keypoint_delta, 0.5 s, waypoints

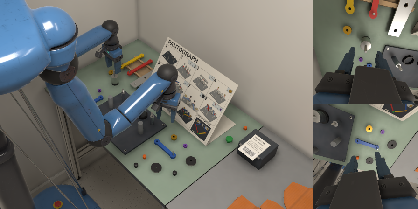R 43 1185 1092, 0 100 0, 95 0 -31, 46. L -199 1262 1478, 0 100 0, 67 0 -74, 53. Base. Camera 2146, 0 72 70, 100 0 0

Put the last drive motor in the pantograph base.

L501570500 B500500500
